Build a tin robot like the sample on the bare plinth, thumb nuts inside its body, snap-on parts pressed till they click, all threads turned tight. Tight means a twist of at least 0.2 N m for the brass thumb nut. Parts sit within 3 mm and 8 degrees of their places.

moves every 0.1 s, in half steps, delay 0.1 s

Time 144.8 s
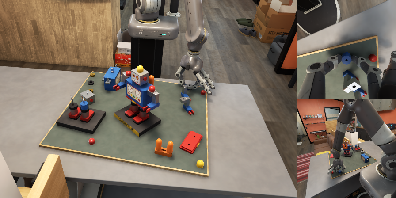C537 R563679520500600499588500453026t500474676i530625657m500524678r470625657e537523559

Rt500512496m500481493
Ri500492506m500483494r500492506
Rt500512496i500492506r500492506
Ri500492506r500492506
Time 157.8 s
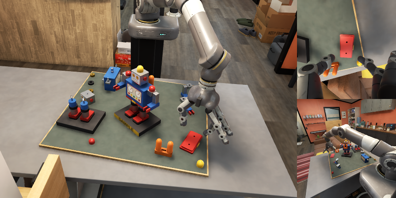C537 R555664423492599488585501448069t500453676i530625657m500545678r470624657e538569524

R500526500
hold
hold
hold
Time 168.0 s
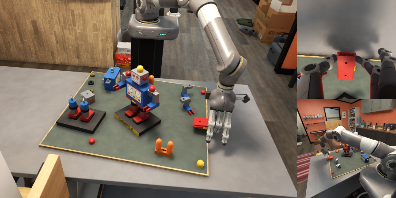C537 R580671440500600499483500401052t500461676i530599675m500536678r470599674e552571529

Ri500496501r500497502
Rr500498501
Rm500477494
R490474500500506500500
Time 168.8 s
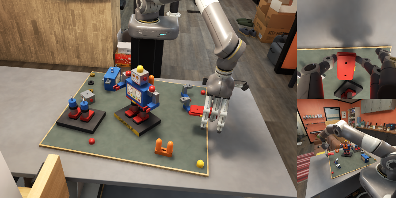C537 R573655440500600499470499405052t500461676i530594676m500536678r470595676e550561532

R414418496502542500500
R410420497500542502500
R413418498500542502500
R413418502502542502500
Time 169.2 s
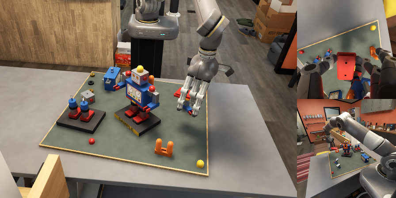C537 R554636439500600499442499418052t500461676i530594676m500536678r470595676e544549536

R414420506502542500500
R421426523502542500500
R428430544502542502500
R435434562500542502500
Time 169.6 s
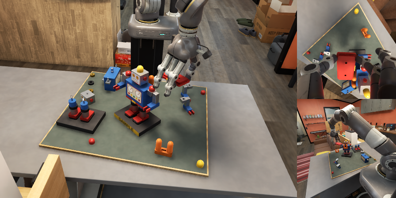C537 R535619443501600500419500442052t500461676i530594676m500536678r470595676e537540540

R440438577500542502500
R441440587502540502500
R442442591502540502500
R441448583502542502500e486450571
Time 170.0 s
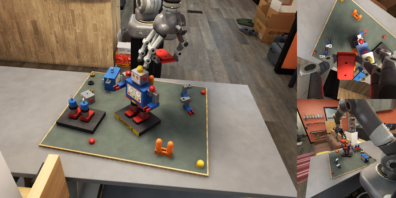C537 R522606460500600499405500470052t500461676i530594676m500536678r470595676e534524555

R437460569502546502500e487464555
R427480547504550501500
R416502520504556499500
R406524495502562500500
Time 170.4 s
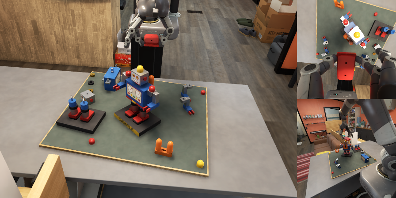C537 R507599473500600500400500507052t500461676i530594676m500536678r470595676e530515568

R399540478502566502500
R396548471502566502500
R393548469500566502500
R393548469498566502500
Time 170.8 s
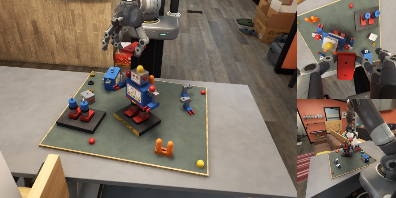C537 R485608468500600501416500555052t500461676i530594676m500536678r470595676e528521557

R394548471498568500500
R395548469498568500500
R393548469498568502500
R395548469498566502500
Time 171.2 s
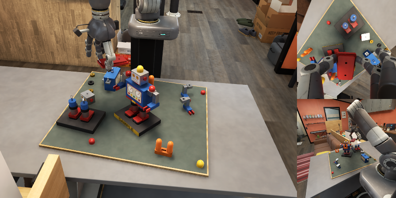C537 R461619462500600501455499589052t500461676i530594676m500536678r470595676e522534541

R395548469498566502500
R400550470498564500500
R406556471496560501500
R421558477496550503500
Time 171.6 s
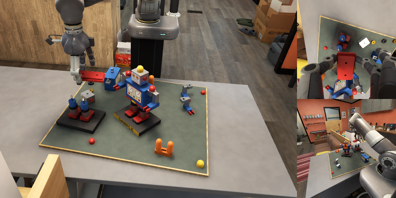C537 R439630455501600502504498600052t500461676i530594676m500536678r470595676e508550527

R444560483498536502500
R468552489498522500500
R487540494
R498524498
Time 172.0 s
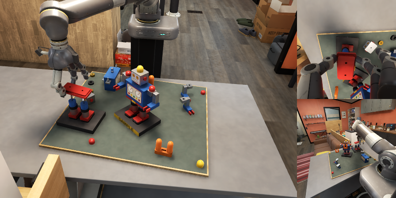C537 R427642452501600501529498596052t500461676i530594676m500536678r470595676e497564521

R502510500498500502500
R502500498
R502498500498500500500e506502497
R500498500
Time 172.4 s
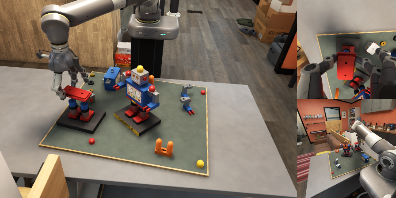C537 R428644452500600500529500596052t500461676i530594676m500536678r470595676e498565520

hold
hold
hold
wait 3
R500502500499500496500
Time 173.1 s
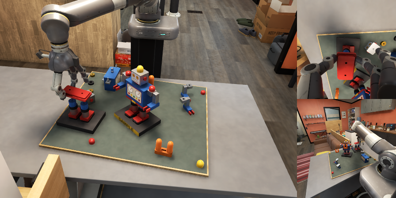C537 R427644452500600500529500596052t500461676i530594676m500536678r470595676e498565520

R500504500499500494500
R500508500499500492500
R502512500499500492500
R502514500499500492500
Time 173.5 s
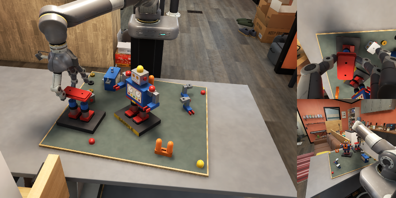C537 R428645452504600499529500596052t500461676i530594676m500536678r470595676e496566520

R500516500499502492500
R500512500
R500510500
R502506500
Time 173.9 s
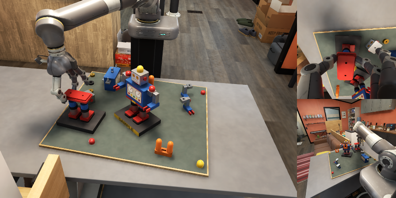C537 R428649452508600499529499596052t500461676i530594676m500536678r470595676e493567520

R500504500
hold
hold
hold
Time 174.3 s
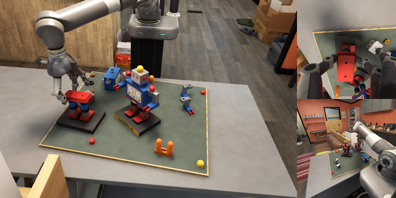C537 R428650452508600499529499596052t500461676i530594676m500536678r470595676e493568520

R500498500
R500494500
R500488500
R500486500
R500488500
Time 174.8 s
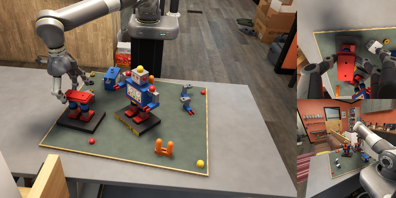C537 R428649452508600499529499596052t500461676i530594676m500536678r470595676e493567520

R500492500
hold
hold
R500498502
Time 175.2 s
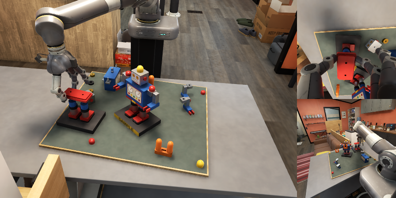C537 R428647452508600499529499596052t500461676i530594676m500536678r470595676e493566520

hold
hold
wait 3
R500500500498498500500
R500502500498498502500
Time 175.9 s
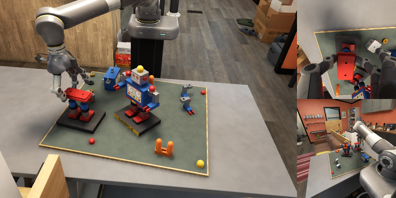C537 R428647452508600498529499596052t500461676i530594676m500536678r470595676e493566520

R500506500
R500508500
R500510500
R500508500
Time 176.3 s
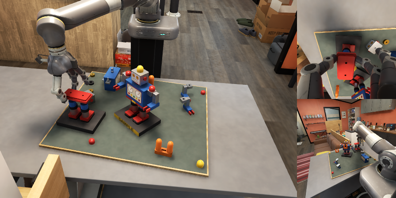C537 R428648452507600498529500596052t500461676i530594676m500536678r470595676e494566520

R500506500
R500504500
hold
hold
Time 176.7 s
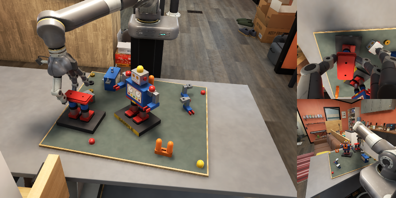C537 R428650452507600498529500596052t500461676i530594676m500536678r470595676e494567520

hold
R500504500
R500508498
R500506500
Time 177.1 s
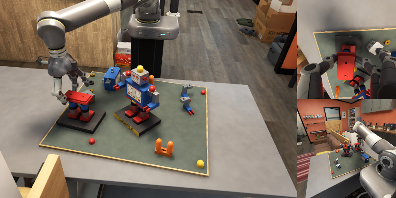C537 R428650452507600498529500596052t500461676i530594676m500536678r470595676e494567520

R502504500
R502504500t500514497m500477493
R500504502
R498504502
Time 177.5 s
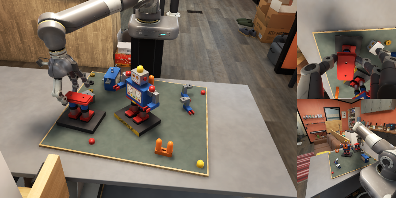C537 R428651452507600498529500596052t500461676i530594676m500536678r470595676e494568520

R498506500
R500504500m500476493
R500504500
hold
